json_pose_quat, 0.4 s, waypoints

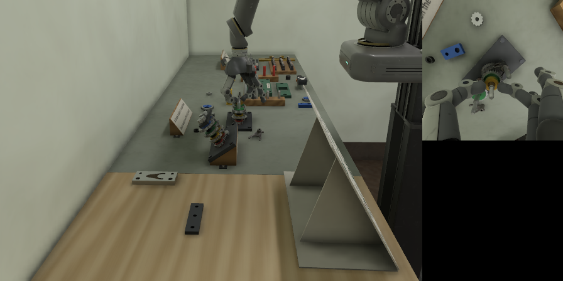R 508 -150 88, 0 0 -100, -73 -68 0, 21, tips 0 -25 159, 30 95 176, 0 19 161, -30 96 176. Base. Camera 411 1360 552, 13 -91 -38, -99 -13 -3
{"arm": {"position": [0.508, -0.150, 0.088], "rotation": [0.000, 0.917, -0.399, -0.001], "gripper": 0.021, "thumb": [0.000, -0.025, 0.159], "index": [0.030, 0.095, 0.176], "middle": [0.000, 0.019, 0.161], "ring": [-0.030, 0.096, 0.176]}, "base": [0.000, 0.000, 0.000]}

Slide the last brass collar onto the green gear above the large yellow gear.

{"arm": {"position": [0.508, -0.150, 0.084], "rotation": [0.000, 0.917, -0.399, 0.000], "gripper": 0.006, "thumb": [0.000, -0.017, 0.155], "index": [0.030, 0.096, 0.176], "middle": [0.000, 0.006, 0.154], "ring": [-0.030, 0.095, 0.176]}, "base": [0.000, 0.000, 0.001]}
